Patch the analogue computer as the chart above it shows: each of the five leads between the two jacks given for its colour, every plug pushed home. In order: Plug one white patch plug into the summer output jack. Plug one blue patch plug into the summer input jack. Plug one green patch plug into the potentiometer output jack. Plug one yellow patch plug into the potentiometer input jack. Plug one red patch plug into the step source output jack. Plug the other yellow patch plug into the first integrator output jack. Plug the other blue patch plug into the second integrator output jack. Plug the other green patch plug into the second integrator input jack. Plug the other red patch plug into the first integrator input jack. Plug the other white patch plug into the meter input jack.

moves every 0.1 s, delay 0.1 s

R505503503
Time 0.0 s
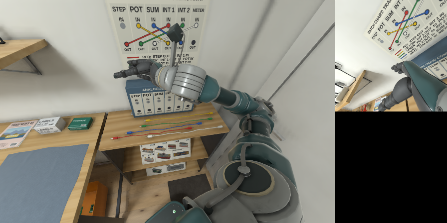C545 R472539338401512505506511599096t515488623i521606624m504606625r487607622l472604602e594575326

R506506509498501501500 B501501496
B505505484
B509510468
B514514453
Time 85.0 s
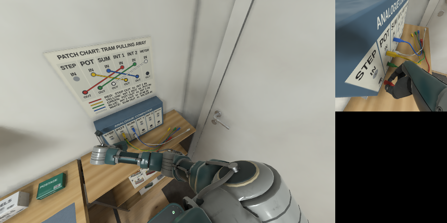C545 R427664335451583527577526559001t517534624i516557626m507545563r490543556l478541551e513625299

hold
Rt501510497i502490496
Rt501512496i502488495
Rt501514496i502486495
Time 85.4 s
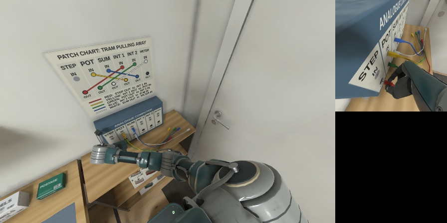C545 R426664336451583527577526559001t516535624i516557626m507545563r490543556l478541551e513625299

Rt502516495i502484494r500501500
Rt503521492i504479491
R499502502501500501500t505532485i507468483m500500501r500500501l500500501
R499503502502501501500t505536481i508464479
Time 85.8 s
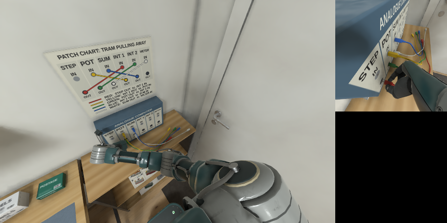C545 R426664336451583528577526559000t516536624i516557626m507545563r490543556l478541551e513625299

R498503504502504501500i508463478m500501500r499500500
R495502505501507501500
R494502505501510501500t506535482m500500499l501500499e480492498
R493502505501512500500r500500499e477488501
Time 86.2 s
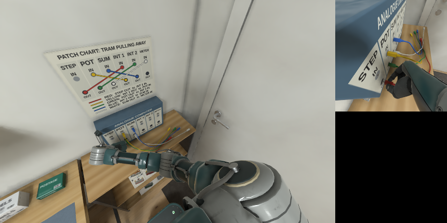C545 R425664337452581533580526554000t515537623i516557626m507545563r489543557l478541552e509624298

R493501507502511500500e477488500
R492501508502509500500e480490498
R492501510501505501500e484491500
R492501511t510533482e489492502
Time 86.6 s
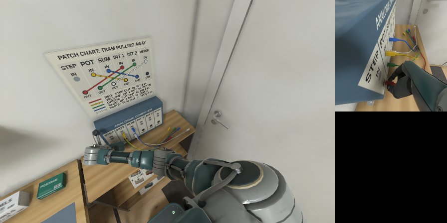C545 R423664339458581541588524542000t512538623i516558626m507545563r490543556l478541551e502620301

Rt507534482
R495502508
hold
hold
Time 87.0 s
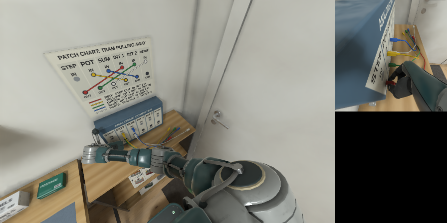C545 R422664339458581541588525541000t510539622i516558626m507545563r490543556l478541551e502619302

hold
R499502503t505517493i504479491
R501502500t501500500i500499500e500501500
R501502500t500499500i499501500
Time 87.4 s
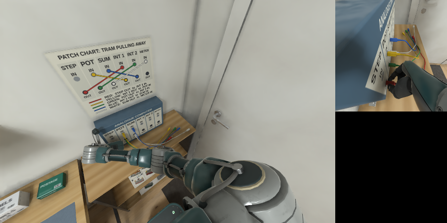C545 R423664339458581541588525541000t511539623i517559626m507545563r490543556l478541551e502619301

R501500501500499500500t499499500i499501500
R504492501499495500500t500498499i500501499e505499505
R507483501498491499500t500498499i500501499e512500509
R511476501498488498500t502494501i499503499m500499504r500499504l500500502
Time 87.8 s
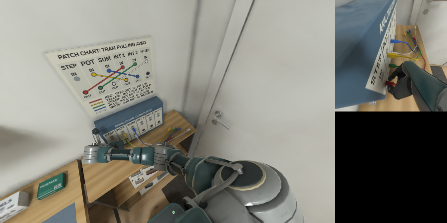C545 R425660338455581538585525547002t510536622i516561626m507545563r490543556l478541551e507619305

R513474499498486496500t503494502i499503500l500499503
R514471498500485493500t504495502m500499508r501497504l501498506
R515471496501485490500r500499505l500499504
R516473497502486489500i500499500r500499505l500500503e505489516
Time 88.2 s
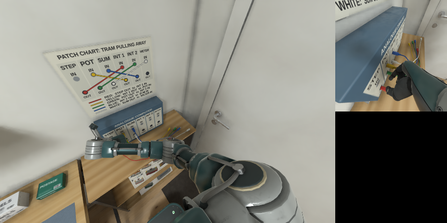C545 R430648336455585529576519562008t513531624i515565626m507543569r490540560l479540555e514618310

R517475499502486489500m499500502r500500504l500500502e505475529
R518483504502485488500t501500500m499500502e507471531
R519490509502485488500m500500502r500500502l500500502e509477523
R520496512502485488500m500500502r500500501e511485516
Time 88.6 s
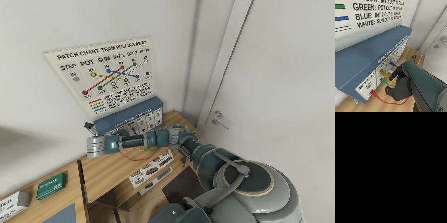C545 R438639336465591523562504578008t514530624i515564626m506543572r490540565l478540558e519609322

R520499514502485489500l501500501e513487514
R521502515501485489500e515488512
R521502516502486489500e515487511
R521503516502486489500l500499500
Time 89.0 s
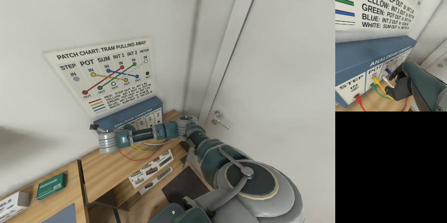C545 R447638341476595520543492590008t515530624i515564626m506543574r490540566l479540559e529603329

R521503516502485489500
R521503516502485489500
R521502516502485489500
R521502515502485488500
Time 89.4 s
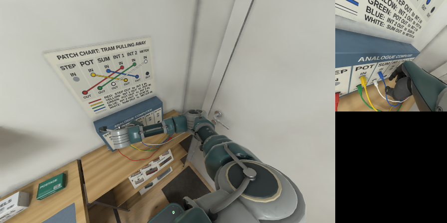C545 R458639348490597520516482597008t515530624i515564626m506543574r490540566l479539559e542595334

R521503515502485489500e516484508
R520503516502485489500
R521503516502485489500
R521503515502485489500
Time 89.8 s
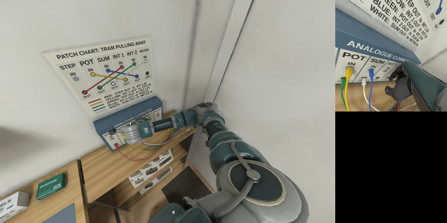C545 R467639354502597523490478597008t515530624i515564626m506543574r490540566l479539559e552588337

R521502515502486489500
R521502515502486489500
R521503515502485489500
R521503515502485489500e518485500
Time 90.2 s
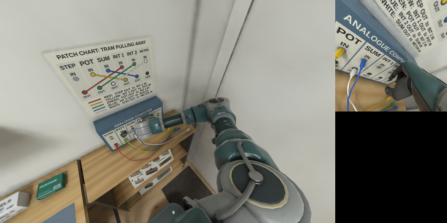C545 R477639360513595528465478591008t515530624i515564626m506543574r490540566l479539559e562582337

R521504515501485489500e519485499
R521503515502485489500e518486498
R522503515502485489500e518487497
R521503515502485489500e518488496
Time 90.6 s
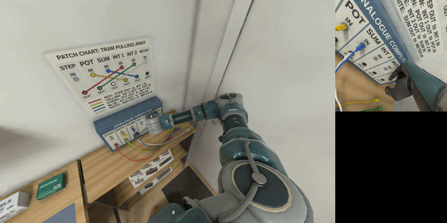C545 R485639365521591535445482581008t515530624i515564626m506543574r490540566l479539559e569577336

R522504515502486489500e518489495
R521505515502486490500e517488495
R520507513501485489500
R518509512502485489500
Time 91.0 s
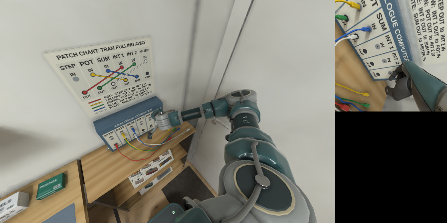C545 R495640371527586543426490566008t515530624i515564626m506543574r490540566l479539559e577572334

R516512512502486490500
R517521513501490493500
R518531514500495497500
R515540512500498499500
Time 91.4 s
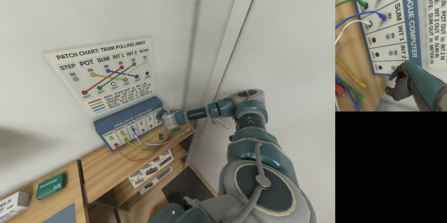C545 R502646376530581550415499552008t515530624i515564626m506543574r490540566l479539559e582570332

R511542509
R507540507
R506534506e493513500
R504522504e495506501
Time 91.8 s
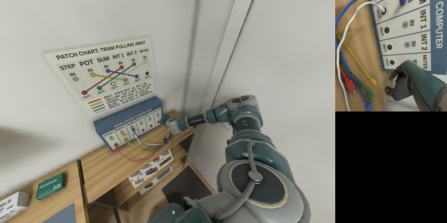C545 R507665380530581551414500551008t515530624i515564626m506543574r490540566l479539559e580578331

R502510503
hold
hold
R500514501500499500500
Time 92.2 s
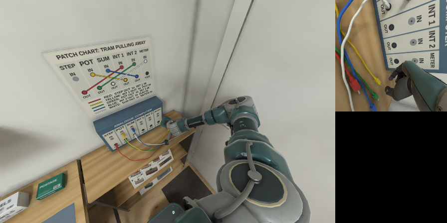C545 R507667380530581551414500551008t515530624i515564626m506543574r490540566l479539559e579578332

R500525501
R500526502500499500500
R500520502
R500516501
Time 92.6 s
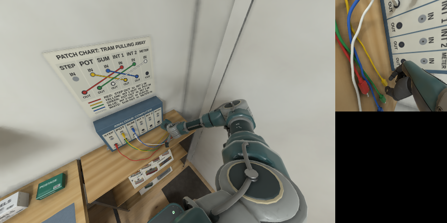C545 R507675380530581551414500550008t515530624i515564626m506543574r490540566l479539559e577582331

R500512501
R500508502
hold
hold
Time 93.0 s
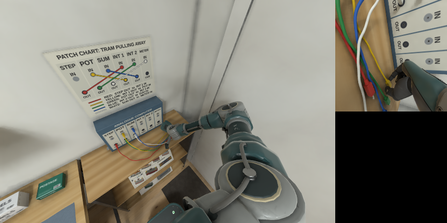C545 R507678381529580552413499550008t515530624i515563625m506543574r490540566l479539559e575585331

R501504502t500504500i500495500
hold
Rt500504500i501494500
R502504501t500504500i501493499
Rt500504500i501492499
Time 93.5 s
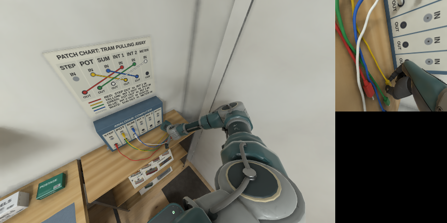C545 R506678381529581552413499550003t515534624i515561626m506543574r490540566l479539559e575585331

Rt501500500i501495499
Rt501506498i502490497m500500499r500500499
R502502501t501513495i503484494m500500497r500500497l501501498
R502491501t502519493i504480492
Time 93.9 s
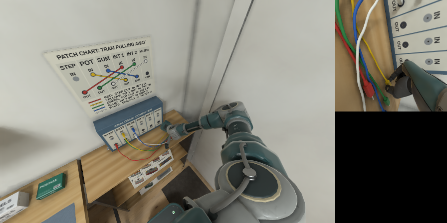C545 R507678380529581552413499550001t515534624i516558626m506543574r490540566l479539559e575585331

R500478501499499500500i503481492m500500497r500500497l501500497
R494474497500495500500t501513496i501486495m500500497r500500497l500500498e511481501
R488479491500490500500t501507498i499491497m500500497r500500497l500500498
R484488486499486500500t502508498m500500497r500500497l500500498
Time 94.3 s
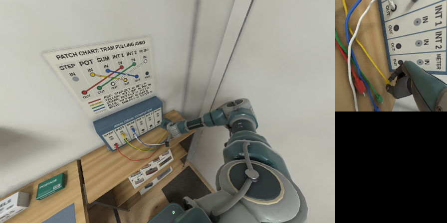C545 R506669379528581552412499547000t515536624i516557626m506543570r490540562l479539556e578580331

R482495484500484500500m500500497r500500497l500501498
R479498483500482500500m500500497l500501498
R479498483500482500500
R479498483500482500500m500501497r500501498l500501498
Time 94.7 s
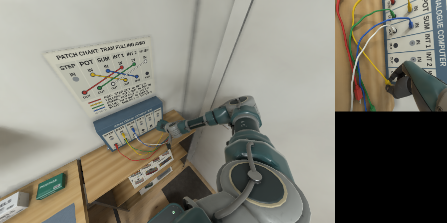C545 R496665371513580558402500522001t515535624i516557626m506544566r490540559l479540553e580577331

R479498483499482500500
R479498483499482501500e494493505
R479499484500482501500r499502499e494493505
R479498484500482500500
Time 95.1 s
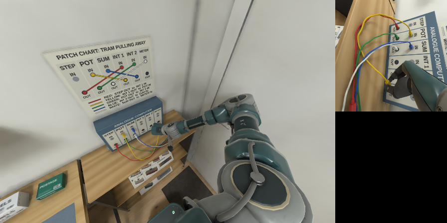C545 R487663364499580560400500498001t515535624i516557626m506545563r490541557l478541552e579575333

R480498484499482500500
R481499487499482500500
R482501492500482500500t502510497i502490497
R483505500500482501500t501509497i501491497
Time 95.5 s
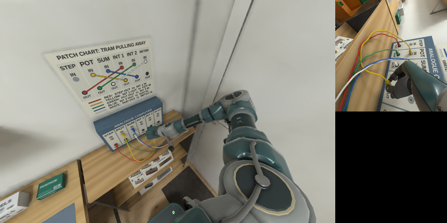C545 R477662356481580557405500468001t515535624i516557626m506545563r490542556l478541551e573573336

R484508507499482501500t502510497i502490497
R487509512499484500500t502512496i502488496
R490509514500487500500t502510497i502490497m500501499r500501499
R494507511500492500500t501509497i501491497
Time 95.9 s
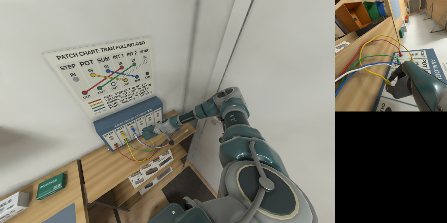C545 R471664357468580551415500447001t515535624i516557626m506545563r490542556l478541551e567572338

R498505505
R500503503500499500500
hold
R500502502
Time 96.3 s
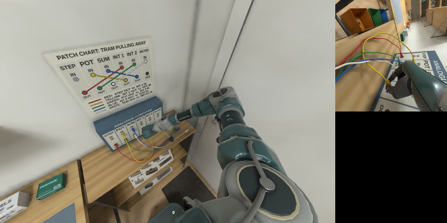C545 R469665359464580549420500441001t515535624i516557626m506546563r490543556l478541551e564573339

hold
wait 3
R497502504499501499500
R495501506498501499500
R493500507497500499500
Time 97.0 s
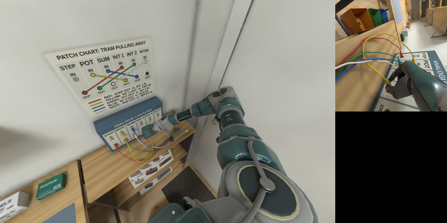C545 R468665360465580548419500441001t515535624i516557626m506546563r490543556l478541551e563572339

R494500507497500498500
R495501507
R496502507
R497502507
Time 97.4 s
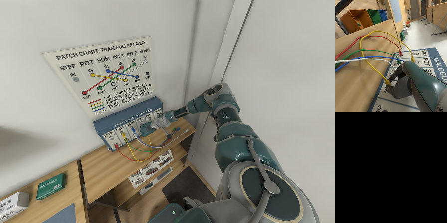C545 R466664362467582546419500441001t515535624i516557626m506546563r490543556l478541551e559570341

R497502506
R497502504
hold
hold
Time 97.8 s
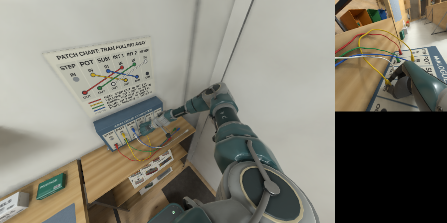C545 R465664363467583546419500441001t515535624i516557626m506546563r490543556l478541551e557570341

hold
R500503504501500501500t502514496i502487495m500499501r500500501
R500503504503500502500t502518494i503482493
R499502505503499502500t502522492i504478491
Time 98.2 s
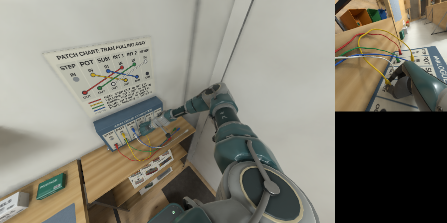C545 R465664363466582546419500441001t516535624i516557626m506545563r490543556l478541551e557570341

R498502507503496503500t503525489i505475488r500500499
R498502509504494503500t503528487i506471485m500500499
R498503510504493503500t503531485i507468483
R497503510504494503500t503534482i508465479
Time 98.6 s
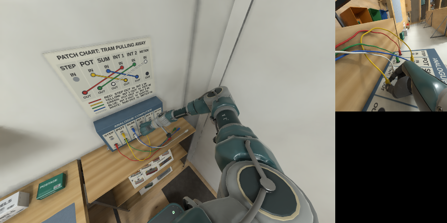C545 R464664365461578548422500437000t517536624i516557626m506545563r490543556l478541551e559574340

R497502511504496503500t502535481i508463478
R496502512
R494502513
hold
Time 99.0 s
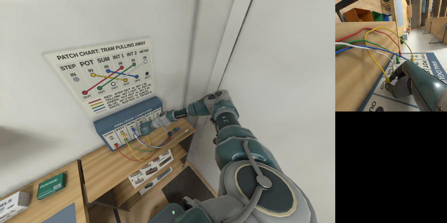C545 R463664367455575548427500432000t519537623i516557626m506545563r490543556l478541551e559577340

hold
hold
R499502504t501527488i506470485
R501502501t500510497i502489496
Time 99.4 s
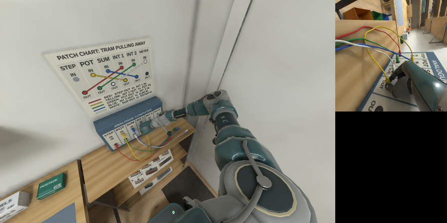C545 R463664367455575548427500432000t519537623i516557626m506545563r490543556l478541551e559577340

R501502500t500499500i500501500
R501501501i500502500
R501493499498502499500t500499500
R502484498496505497500t500499500i500502500
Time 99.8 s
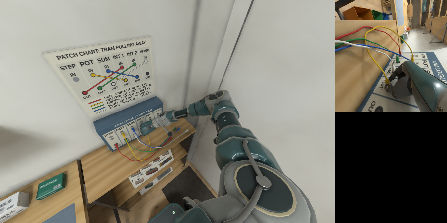C545 R463664366455575549427501432002t519535624i516559626m506545563r490543556l478541551e561576339

R504479498495508497500t499495500i499505500m500500502r500499501l500499501
R508481500495510497500t498496500r500497503l500499504
R514489503497513498500t497497500i499503499m500499507r500498506l500499503
R517497505498516499500m500499504r500499504l501499506
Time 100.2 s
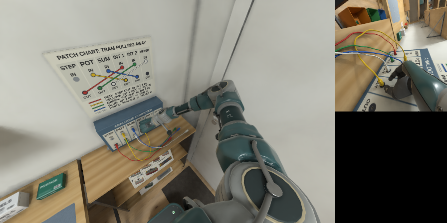C545 R466655365464579549420500441008t518531624i515563626m506545564r490541557l478540553e562565341

R519501505499518499500t498499500m500499507r500500503l501499504
R519501506500518500500m500500505r500500502l501499504
R519502507500517500500m500500505r500500502
R519502507500517500500r500500502
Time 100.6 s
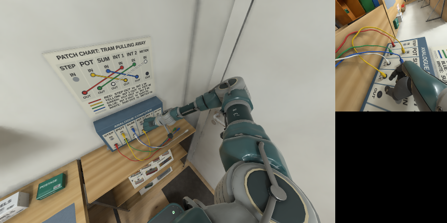C545 R474654366478580555407500463008t516530624i515564625m507543572r490540562l479539558e569563339

R518502507500518500500r500500502
R519502507500518500500r500500502e510499496
R518501507500518500500e508497497
R518501507500518499500r500500501e508502496
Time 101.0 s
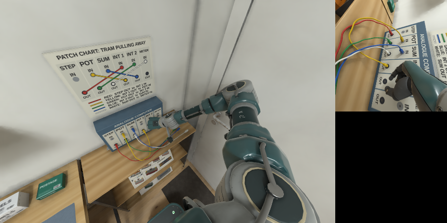C545 R484653369495580559400499493009t516530624i515564625m507543574r490540565l479539559e575564336

R519503507500517499500e507504496
R519504507500517500500e506502497
R518504508500518500500
R519505508500518500500
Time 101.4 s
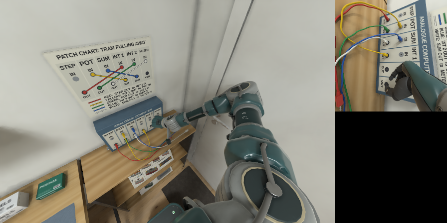C545 R492653371509581558401500516009t515530624i515564625m507543574r490540566l479539559e577565335

R524508509500516500500
R529512510500515499500
R533516512500514499500
R534519512500513500500
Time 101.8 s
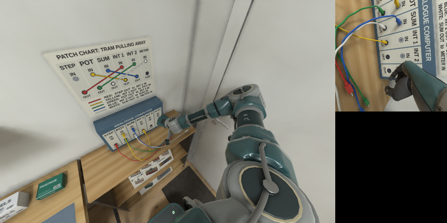C545 R503656375524581554409500540009t515530624i515564625m507543574r490540566l479539559e580567334

R536521512500512500500e508502495
R535521512500512500500e507503495
R531519512500512500500e506506495
R526517509500510500500e505504496
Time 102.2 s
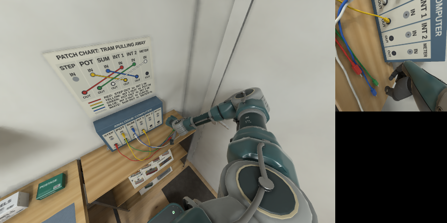C545 R518664379533581548418500557009t515530624i515564625m507543574r490540566l479539559e583570331

R516511506500505500500
R506506503500502499500
hold
R500503502500500500500
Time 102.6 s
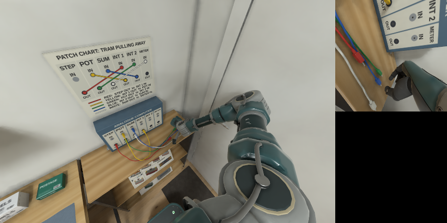C545 R526668381538581545424500565009t515530624i515564625m507543574r490540566l479539559e584571331

hold
hold
hold
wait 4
R501513501500502500500
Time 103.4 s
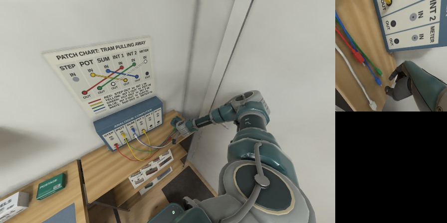C545 R526668381538581545424500565009t515530624i515564625m507543574r490540566l479539559e584571331

R501522501500504500500
R501521501
R501515502
R500512502
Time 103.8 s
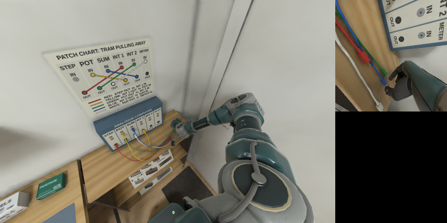C545 R526674381540581544426500568009t515530624i515564625m507543574r490540566l479539559e581575331

R500511501
R500507502
hold
hold
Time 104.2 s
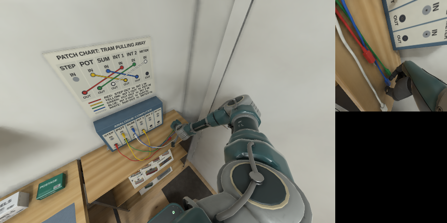C545 R526678381540581544426499568009t515530624i515564625m507543574r490540566l479539559e579577332

R500504501t499501500i500498500
Rt499504500i500496500
hold
Rt500503500i500496500
Rt500503500i500496500
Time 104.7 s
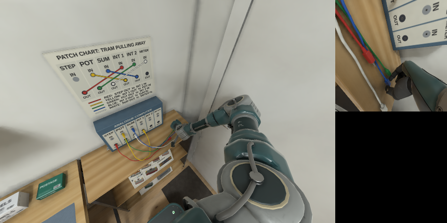C545 R526678381539581544426499568004t515533624i515561625m507543574r490540566l479539559e579577332

Rt500503500i500496500
Rt500503500i500501500
Rt501503499i501496498
Rt502510497i502488496m500500497r500501498l500501498
